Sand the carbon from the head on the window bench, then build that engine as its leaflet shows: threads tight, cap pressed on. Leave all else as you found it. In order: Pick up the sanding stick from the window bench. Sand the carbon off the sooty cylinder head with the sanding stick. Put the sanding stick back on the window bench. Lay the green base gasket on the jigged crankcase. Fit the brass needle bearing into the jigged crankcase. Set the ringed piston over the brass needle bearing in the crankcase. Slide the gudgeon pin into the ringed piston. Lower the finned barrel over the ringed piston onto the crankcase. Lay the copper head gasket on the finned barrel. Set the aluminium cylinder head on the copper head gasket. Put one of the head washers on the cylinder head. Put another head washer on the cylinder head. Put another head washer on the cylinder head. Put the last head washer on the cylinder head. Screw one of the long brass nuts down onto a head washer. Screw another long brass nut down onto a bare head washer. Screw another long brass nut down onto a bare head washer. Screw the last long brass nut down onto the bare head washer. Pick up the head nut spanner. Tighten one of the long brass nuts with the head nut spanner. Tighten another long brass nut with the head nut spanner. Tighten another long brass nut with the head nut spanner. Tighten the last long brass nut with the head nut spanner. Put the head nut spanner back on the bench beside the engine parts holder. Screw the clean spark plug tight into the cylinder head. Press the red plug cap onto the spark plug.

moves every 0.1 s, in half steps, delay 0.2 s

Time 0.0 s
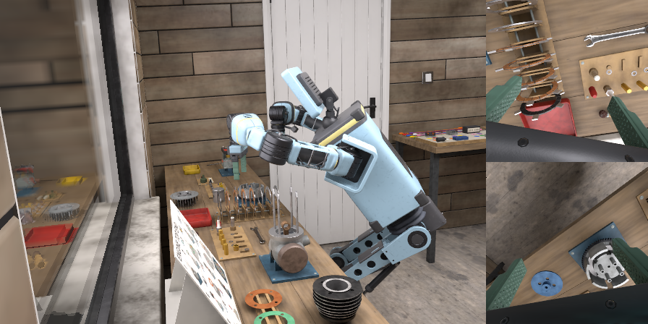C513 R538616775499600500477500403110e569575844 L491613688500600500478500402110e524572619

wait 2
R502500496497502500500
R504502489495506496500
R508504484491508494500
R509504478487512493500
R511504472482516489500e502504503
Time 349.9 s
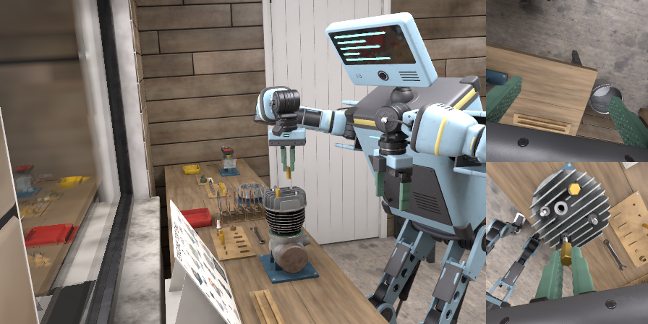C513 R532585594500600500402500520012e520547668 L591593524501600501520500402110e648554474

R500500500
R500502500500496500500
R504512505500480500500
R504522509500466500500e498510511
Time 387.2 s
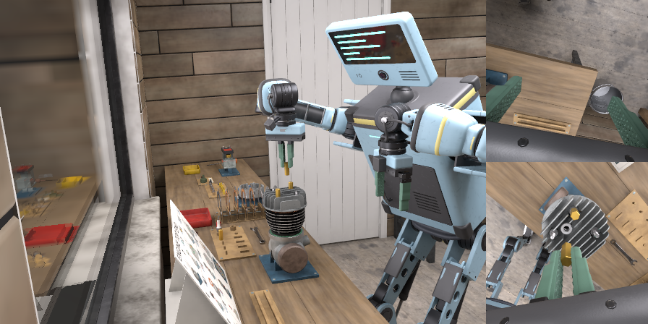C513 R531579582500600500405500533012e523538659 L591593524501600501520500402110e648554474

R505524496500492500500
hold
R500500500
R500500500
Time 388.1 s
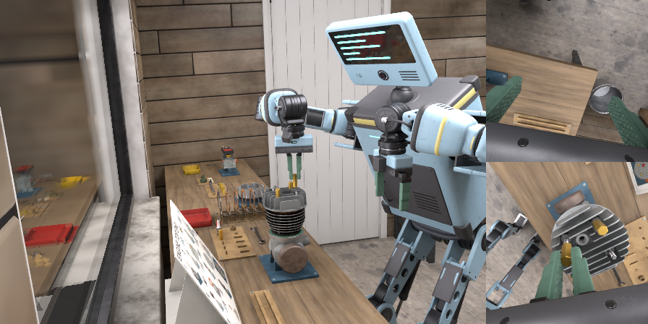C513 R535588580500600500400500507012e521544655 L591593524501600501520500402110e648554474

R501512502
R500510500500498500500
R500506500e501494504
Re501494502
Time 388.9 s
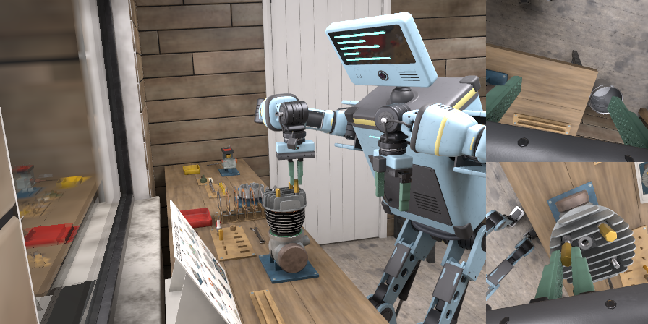C513 R536592580500600500400500497012e521546656 L591593524501600501520500402110e648554474

R500512500
R500524500
R500522500
R500514500
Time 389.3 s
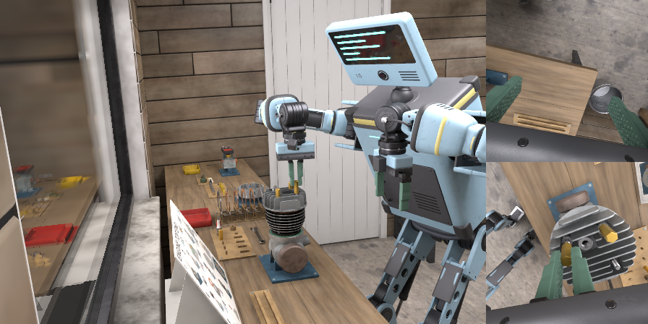C513 R536594580500600500400500497012e521546656 L591593524501600501520500402110e648554474

R500508500
R500504500500508500500
R500500500500546500500
R500500500500588500500e501488502
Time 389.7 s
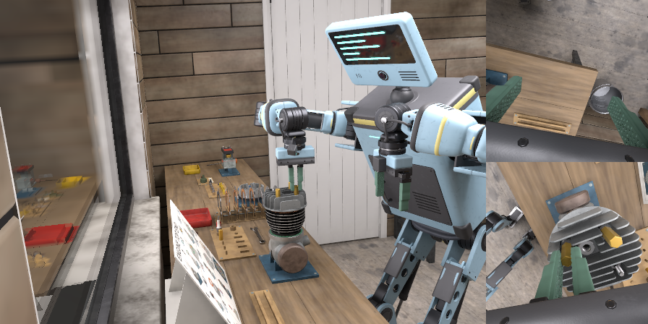C513 R536597580500600500400500497012e520548656 L591593524501600501520500402110e648554474

R500500500500606500500
R500500500500608500500e504484502
R500500500500610500500
R500500500500608500500e504482505
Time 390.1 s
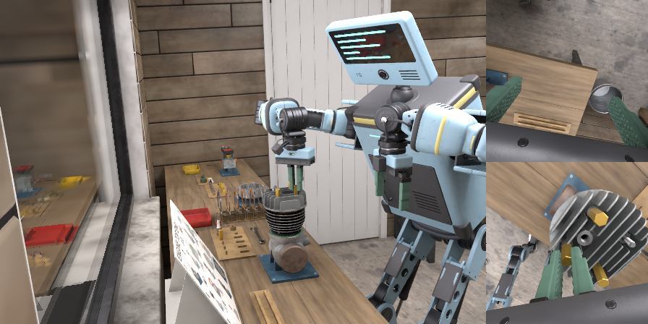C513 R536597580500600500419500558012e520547656 L591593524501600501520500402110e648554474

R500500500500608500500
R500500500502608499500e504484499
R500500500502610499500
R500500500500608500500e506480501
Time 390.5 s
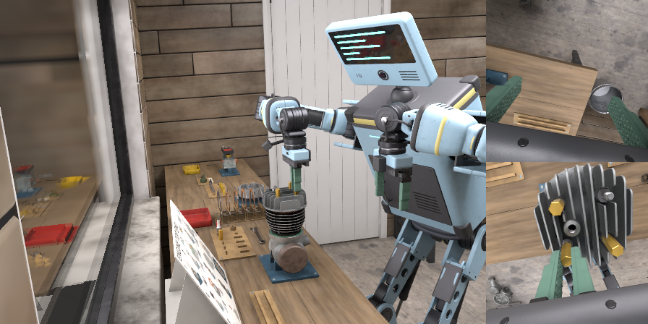C513 R536597580500600500488500599012e521543656 L591593524501600501520500402110e648554474

R498500501500608500500
R500500500502610499500e506480501
R500500500502610499500
R500500500500610500500e507480500
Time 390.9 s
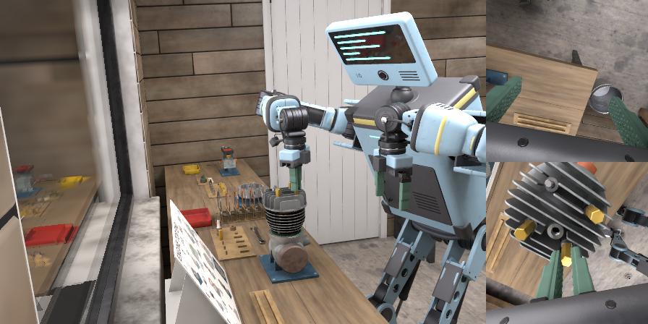C513 R536597580500600500565501576012e522539656 L591593524501600501520500402110e648554474

R500500500502610499500
R500500500502610499500e507480500
R500500500500608500500
R500500500500608500500e510476500
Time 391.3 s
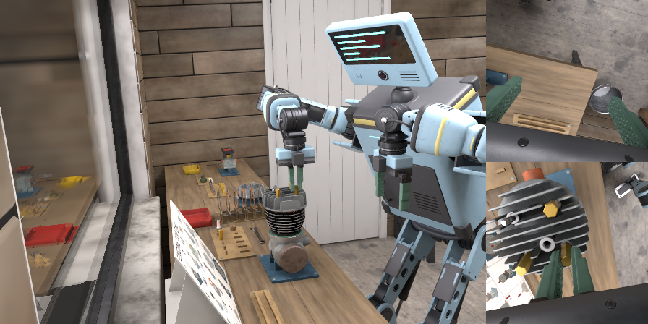C513 R536597580500600500600500503012e524535656 L591593524501600501520500402110e648554474

R500500500500608500500
R500500500500610500500e512474499
R500500500500608500500
R500500500500608500500
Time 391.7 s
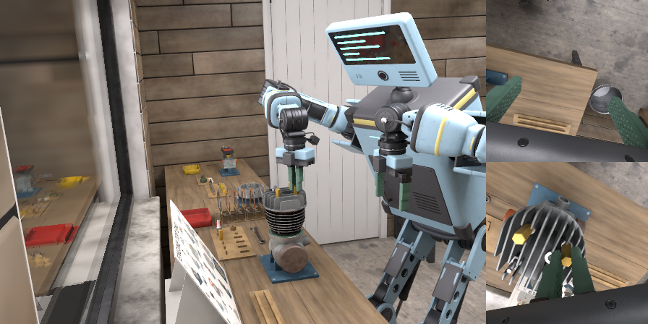C513 R536597580500600500570500428012e526530656 L591593524501600501520500402110e648554474

R500500500500610500500e515472496
R500500500500610500500
R500500500500608500500
R500500500500608500500e518472494
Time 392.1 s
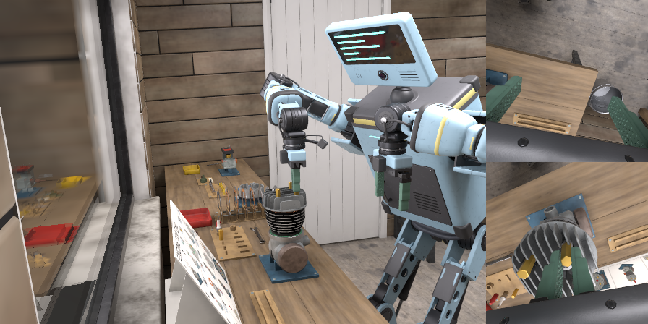C513 R536597580500600500494500400012e528525655 L591593524501600501520500402110e648554474

R500500500500610500500
R500500500500602500500e521470491
R500500500500562500500
R500500500500522500500
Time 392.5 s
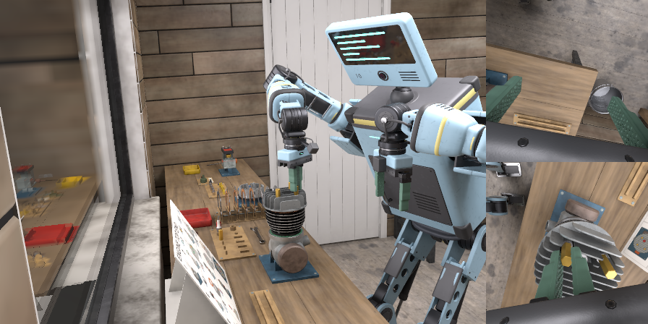C513 R536597580499600500423499437012e532519654 L591593524501600501520500402110e648554474

hold
hold
R500500500500500500510
R500500500500500500509
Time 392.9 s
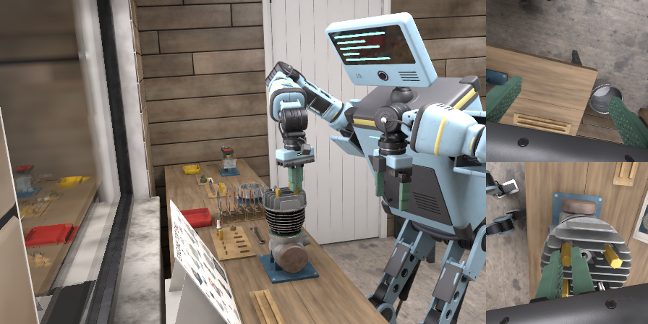C513 R536597580499600500412499452012e534516653 L591593524501600501520500402110e648554474

hold
hold
R500500500499492498500
R500500500499452498500e476534511
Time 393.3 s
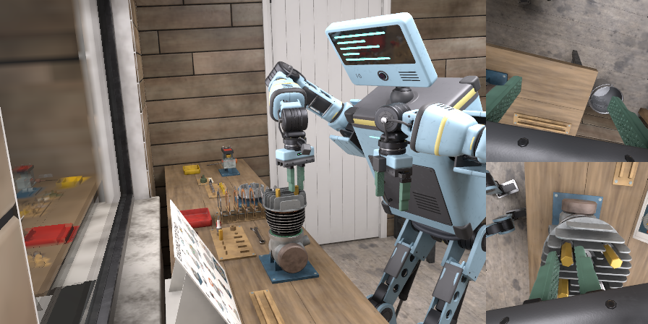C513 R536597580499600500412499452021e534516653 L591593524501600501520500402110e648554474

R500500500500408500500
R497502500500390500500
R500500500500386500500e484530505
R502500499500386500500
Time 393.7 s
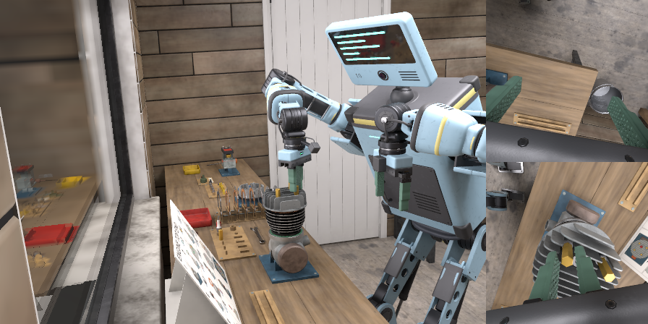C513 R536597580500600499443500418021e530522655 L591593524501600501520500402110e648554474

R500500500498386501500e488524504
R500500500500384500500
R500500500500386500500
R500500500500386500500e490522503
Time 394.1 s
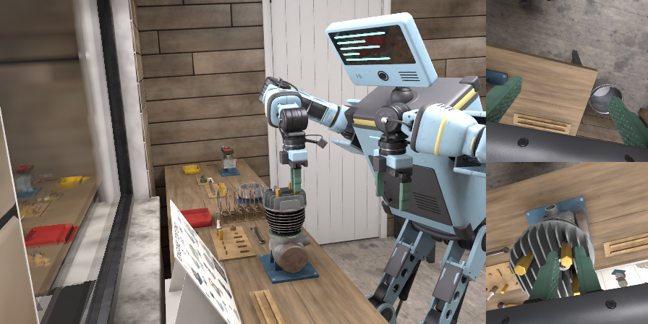C513 R536597580500600499527499404021e527529656 L591593524501600501520500402110e648554474

R500500500500386500500
R500500500500386500500e493518500
R500502500500386500500
R500500500498384501500e494516502
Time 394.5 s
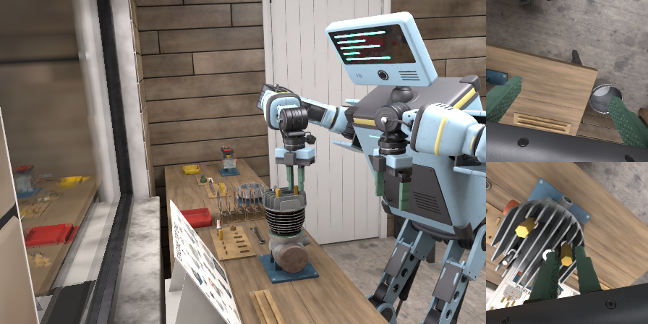C513 R536597580500600500591500458021e524534656 L591593524501600501520500402110e648554474

R500500500498386501500
R500500500500386500500
R500500500500386500500e494520499
R500500500500384500500
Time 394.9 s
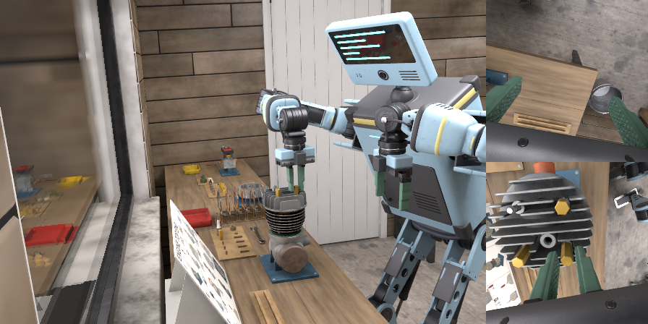C513 R536597580500600499590500543021e523538656 L591593524501600501520500402110e648554474

R500500500500386500500e496514498
R500500500500386500500
R500498500498384501500
R500502500498386501500e497512502
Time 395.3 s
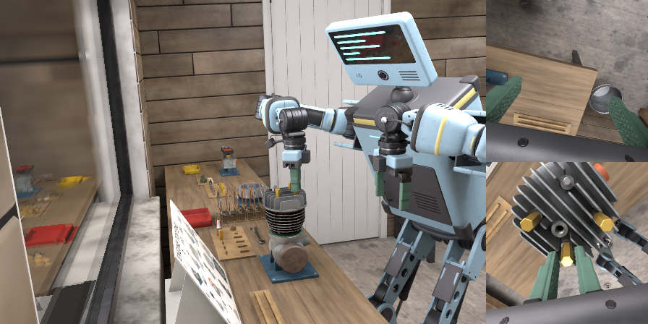C513 R536597580500600500525500597021e521542656 L591593524501600501520500402110e648554474

R500500500500386500500
R500500500500384500500
R500500500500392500500e496516498
R500500500500434500500
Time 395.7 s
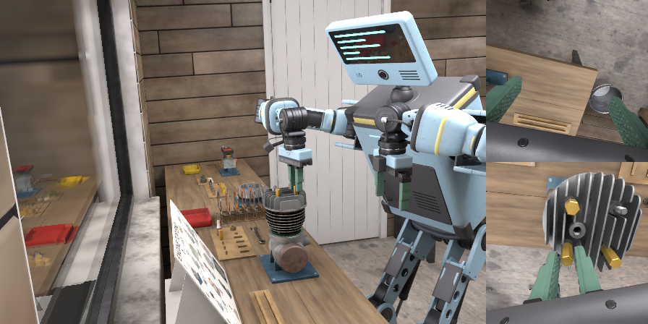C513 R536597580500600500442500581021e521546656 L591593524501600501520500402110e648554474

hold
hold
hold
R500500500500500500479
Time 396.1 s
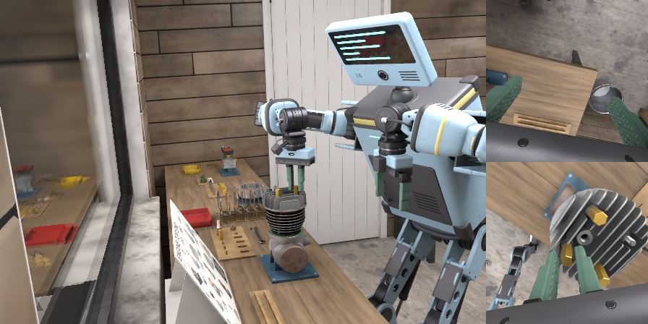C513 R536597580500600500415500552021e520548656 L591593524501600501520500402110e648554474

hold
hold
hold
R500500500500508500500
R500500500500548500500
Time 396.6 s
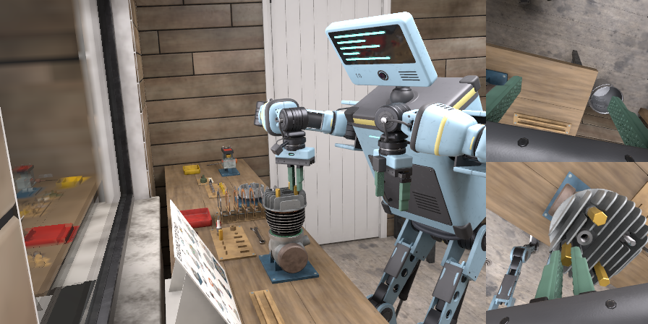C513 R536597580500600500415500552012e520548656 L591593524501600501520500402110e648554474

R500500500500592500500e504484505
R500500500500610500500
R500500500500614500500e504482502
R500500500500616500500
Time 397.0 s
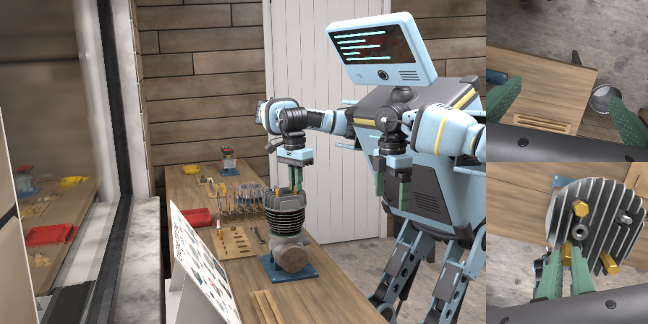C513 R536597580500600500447500585012e521546656 L591593524501600501520500402110e648554474

R500500500500616500500e504484502
R500500500500614500500
R500500500502614499500e504484502
R500500500502614499500
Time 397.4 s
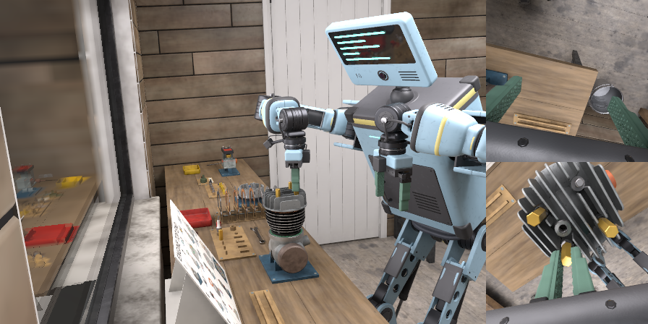C513 R536597580500600499532501595012e521543656 L591593524501600501520500402110e648554474

R500500500500614500500e505480504
R500500500500616500500
R500500500502614499500e507478500
R500500500502614499500
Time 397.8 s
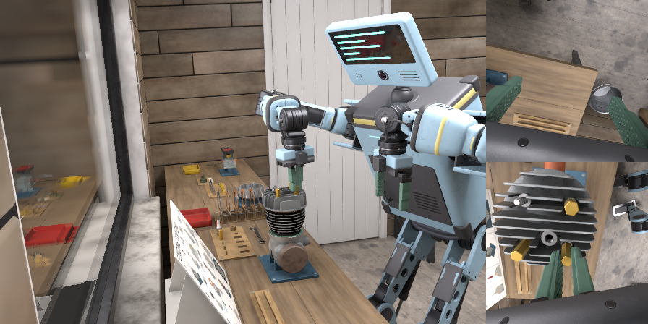C513 R536597580500600499593501537012e522539657 L591593524501600501520500402110e648554474

R500500500500616500500e507480500
R500500500500614500500e510474497
R500500500502614499500
R500500500500616500500e510476497
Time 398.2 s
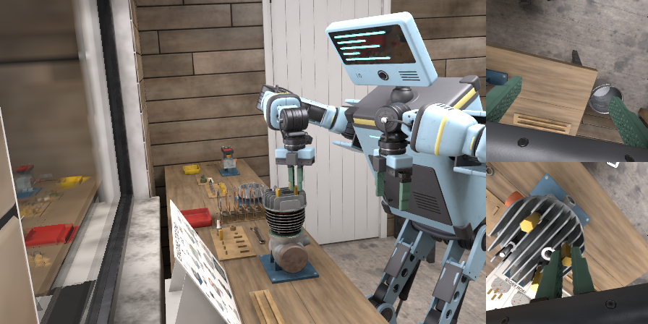C513 R536597580500600499588500453012e524535656 L591593524501600501520500402110e648554474

R500500500500616500500
R500500500500614500500e510478497
R500500500500614500500e513474497
R500500500500614500500
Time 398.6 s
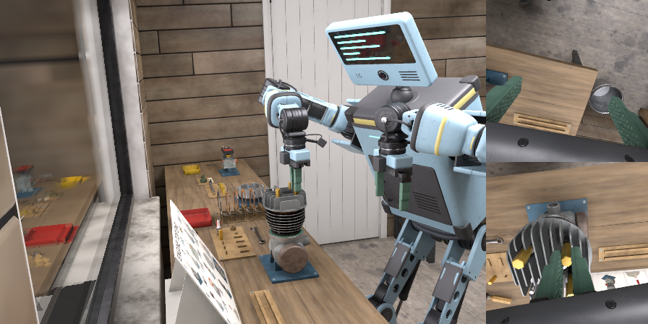C513 R536597580500600500520500402012e526530656 L591593524501600501520500402110e648554474

R500500500500616500500e515472496
R500500500499614498500
R500500500500606500500e518470494
R500500500500566500500
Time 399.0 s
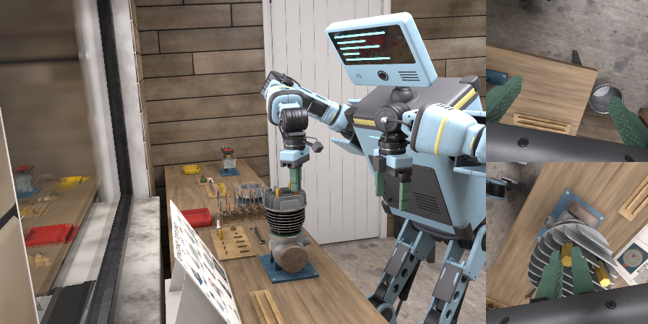C513 R536597580500600500438499422012e529524655 L591593524501600501520500402110e648554474

R500500500500524500500
hold
hold
R500500500500500500510
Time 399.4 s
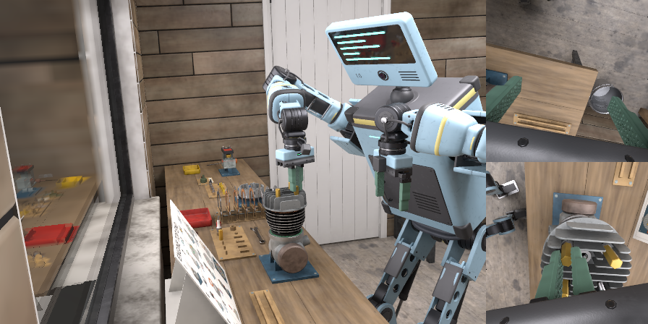C513 R536597580500600500412499452012e532520654 L591593524501600501520500402110e648554474

R500500500500500500509
hold
hold
R500500500500492500500
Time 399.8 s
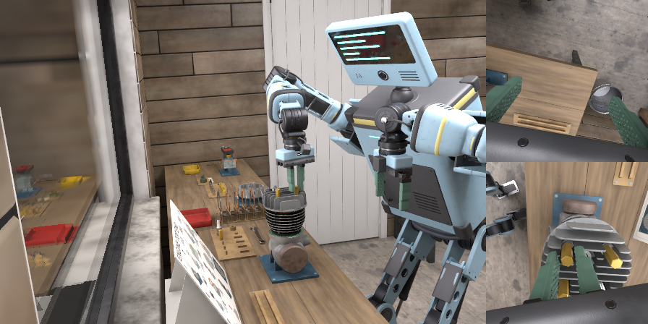C513 R536597580500600499412499452021e532520654 L591593524501600501520500402110e648554474

R500500500500450500500
R500500500500408500500e485524507
R500500500500390500500
R500500500500386500500e486524505
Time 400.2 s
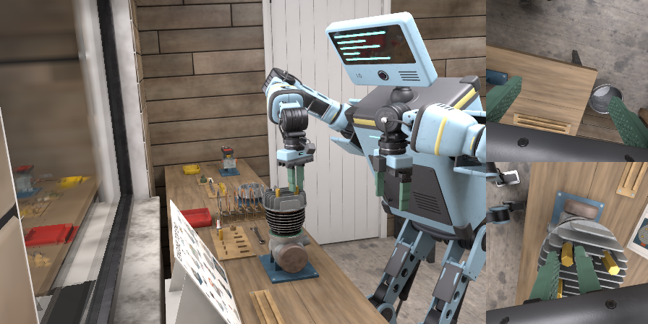C513 R536597580500600500427499431021e531522654 L591593524501600501520500402110e648554474

R500500500500384500500
R500500500500386500500
R500500500500386500500e488524504
R500500500500386500500
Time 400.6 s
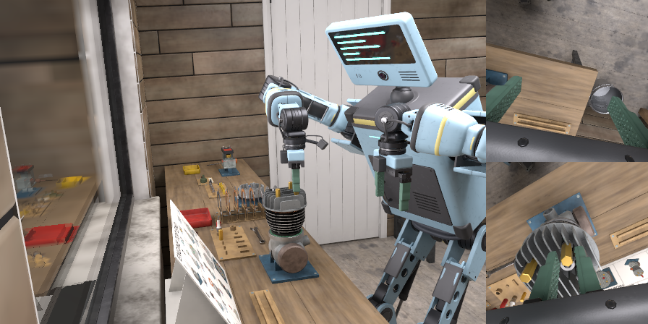C513 R536597580500600500505500400021e527527656 L591593524501600501520500402110e648554474

R500500500500386500500e490524503
R500502500500386500500
R500500500500386500500e493518500
R500500500500384500500
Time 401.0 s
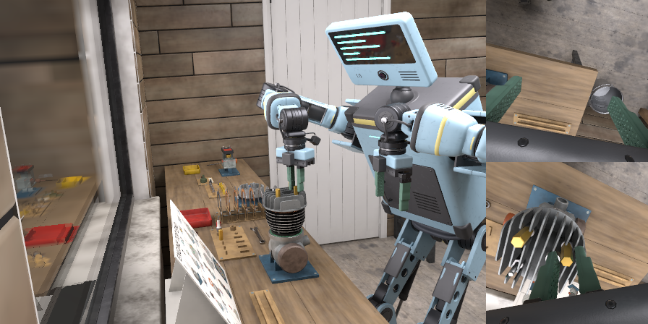C513 R536597580500600500580500440021e525533656 L591593524501600501520500402110e648554474

R500500500500384500500
R500500500500386500500e494518499
R500500500498386501500
R500500500498384501500e496516501
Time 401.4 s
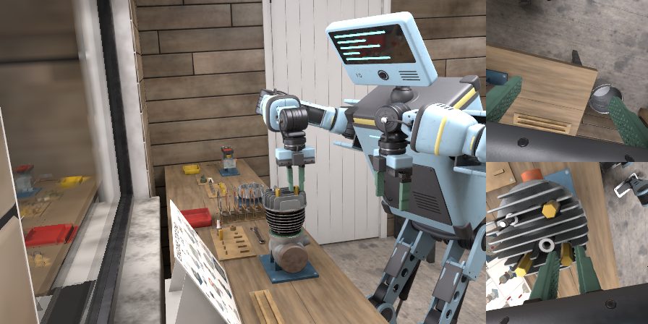C513 R536597580500600500597500522021e523538656 L591593524501600501520500402110e648554474

R500500500500386500500
R500498500500386500500e496514501
R500500500500386500500
R500500500500386500500
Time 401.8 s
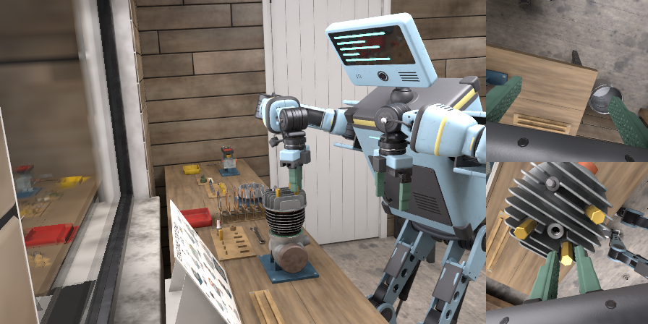C513 R536597580500600500545500589021e522542656 L591593524501600501520500402110e648555474

R500502500500384500500e496518501
R500500500498386501500
R500500500498386501500e497512500
R500500500500394500500
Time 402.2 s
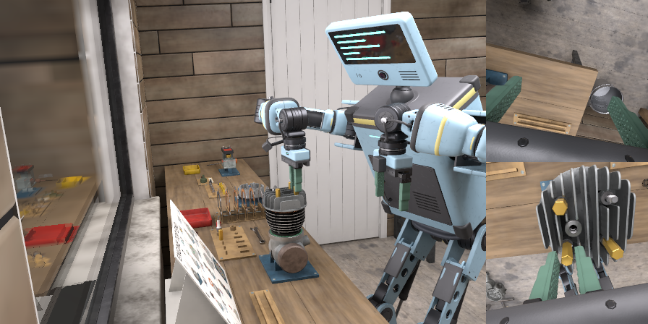C513 R536597580500600500461500592021e521546656 L591593524501600501520500402110e648554474

R500500500500434500500
R500500500500476500500
hold
R500500500
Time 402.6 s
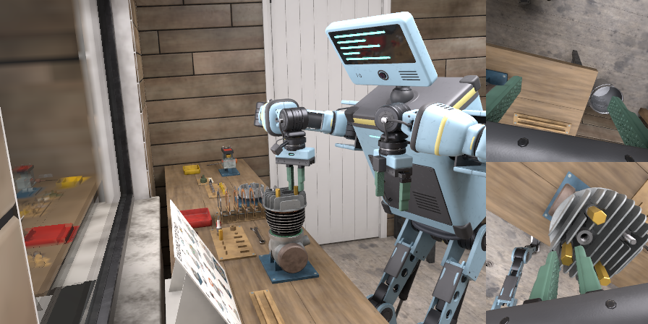C513 R536597580500600500415500552021e520548656 L591593524501600501520500402110e648554474

R500500500500500500479
hold
hold
hold
R500500500500508500500
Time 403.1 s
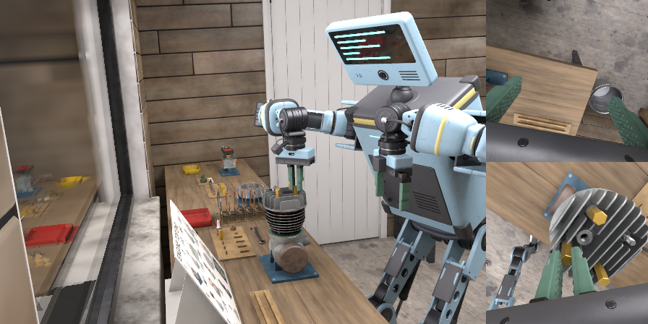C513 R536597580500600500414500552013e520548656 L591593524501600501520500402110e648554474

R500500500500550500500e502490499
R500500500500592500500
R500500500500610500500e504482502
R500500500502614499500
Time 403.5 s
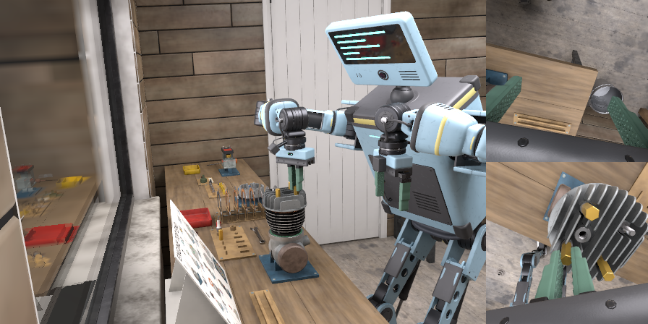C513 R536597580500600500431500572012e520548656 L591593524501600501520500402110e648554474

R500500500502614499500e504482502
R500500500500614500500
R500500500500616500500e506480501
R500500500502616499500
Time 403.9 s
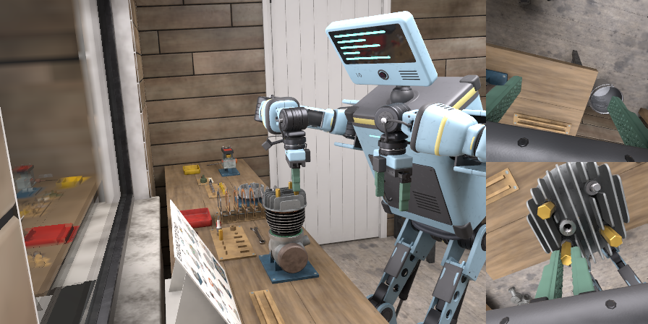C513 R536597580500600499509501600012e521544656 L591593524501600501520500402110e648554474

R500500500502614499500
R500500500502614499500e504484502
R500500500502616499500
R500500500502616499500e509474498
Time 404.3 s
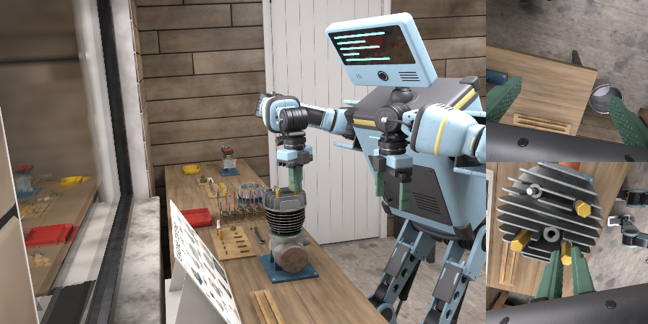C513 R536597580500600499582500557012e522541656 L591593524501600501520500402110e648554474

R500500500502616499500
R500500500502614499500
R500500500502614499500e507480500
R500500500500614500500
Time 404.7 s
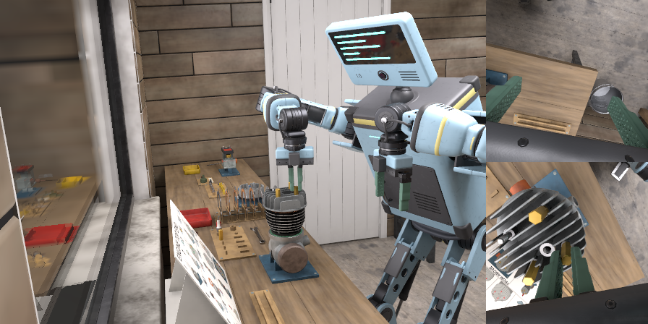C513 R536597580500600499596500473012e523536656 L591593524501600501520500402110e648554474

R500500500500616500500e510476497
R500500500502614499500
R500500500502614499500e512474496
R500500500500614500500
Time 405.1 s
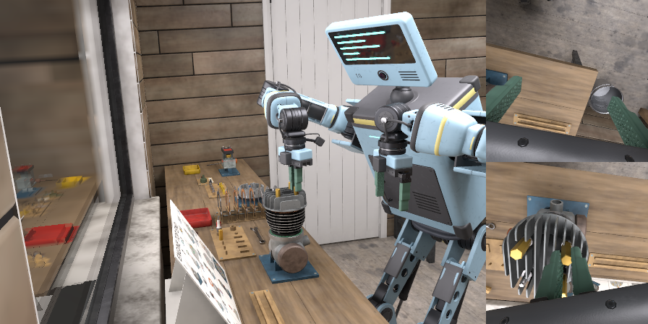C513 R536597580500600499541499409012e525531656 L591593524501600501520500402110e648554474

R500500500500614500500e515472496
R500500500500614500500
R500500500502616499500e517470492
R500500500502608499500
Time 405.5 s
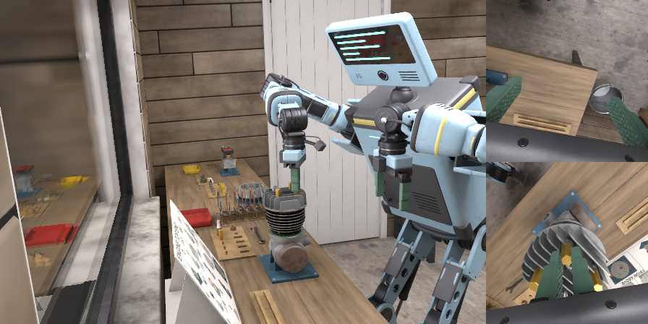C513 R536597580500600499457499410012e528526655 L591593524501600501520500402110e648554474

R500500500500566500500
hold
hold
hold
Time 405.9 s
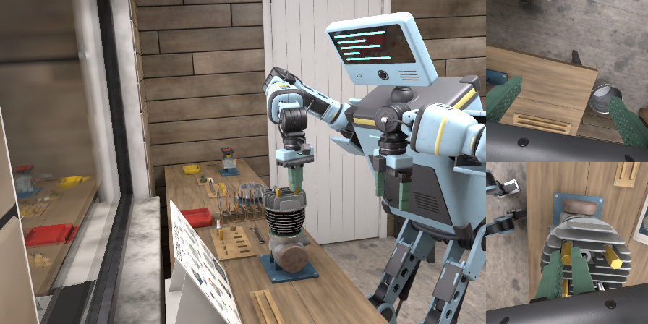C513 R536597580500600499412500452012e531521654 L591593524501600501520500402110e648554474

R500500500500500500510
R500500500500500500509
hold
hold
R500500500500474500500
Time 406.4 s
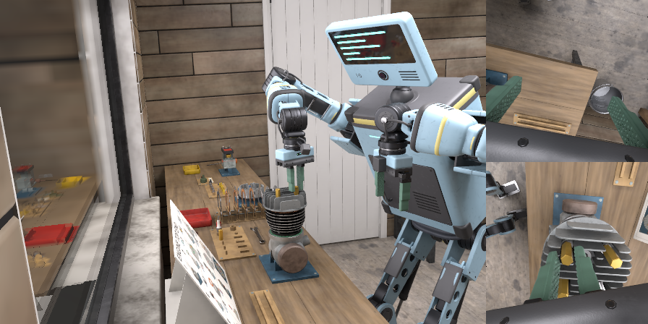C513 R536597580500600499412500452022e531521654 L591593524501600501520500402110e648554474

R500500500500428500500e491516502
R500500500500396500500
R500500500500386500500
R500500500500386500500e485526504
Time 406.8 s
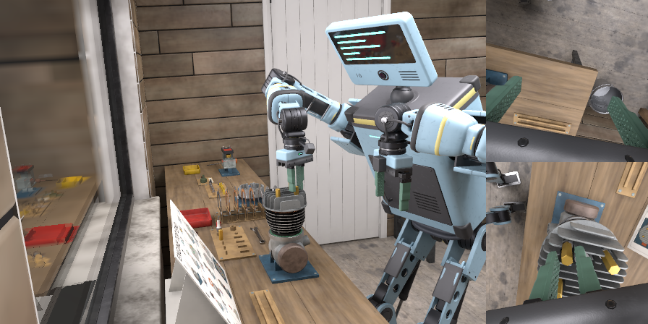C513 R536597580500600499427500432021e530522655 L591593524501600501520500402110e648554474

R500500500498386501500
R502500499498386501500e490522503
R500502500500384500500
R500500500500386500500e490524500
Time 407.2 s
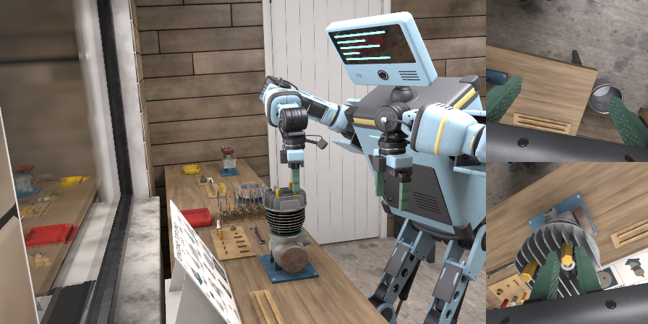C513 R536597580500600499505499400021e526529656 L591593524501600501520500402110e648554474

R500500500500386500500
R500500500500384500500e493518500
R500500500500384500500
R500500500500386500500
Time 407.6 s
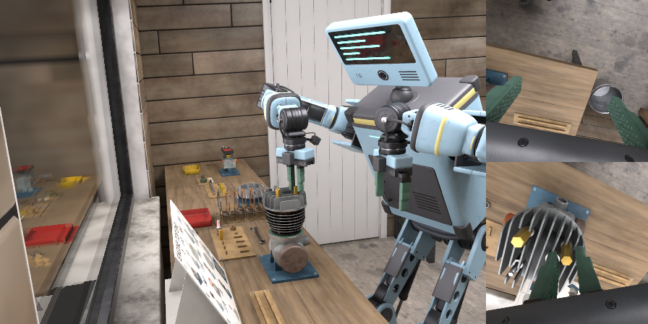C513 R536597580500600500580500439021e524534656 L591593524501600501520500402110e648554474

R500500500498386501500e494518499
R500500500498386501500
R500500500500386500500e496514498
R500502500500386500500
